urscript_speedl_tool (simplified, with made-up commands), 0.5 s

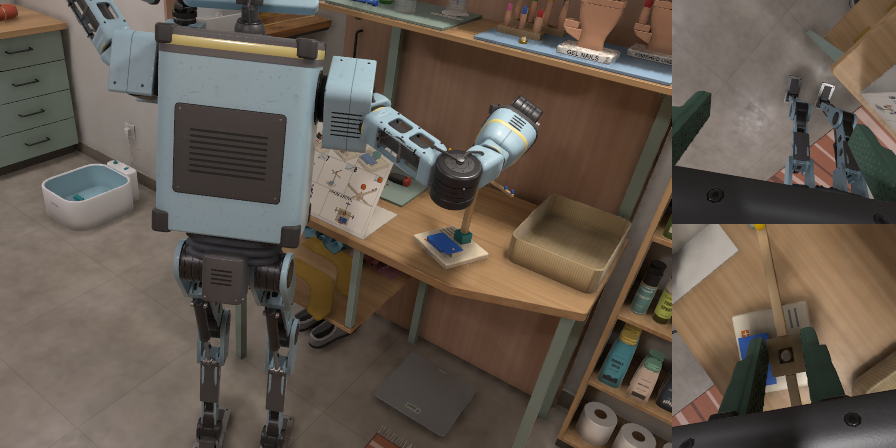R 433 649 1379, -22 88 41, 88 0 47, 27. L -397 542 1709, 0 100 0, 99 0 -10, 110. Base. Camera 900, 4 53 85, 100 -8 0

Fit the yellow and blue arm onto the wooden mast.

right: speedl(in_tool([-0.015, 0.000, 0.025, 0.00, -0.02, 0.00]), a=5)
right: rq_move(208)
left: speedl(in_tool([0.000, 0.000, 0.000, 0.00, 0.00, 0.00]), a=5)
left: rq_move(0)
set_base([0.000, 0.000, 0.000])
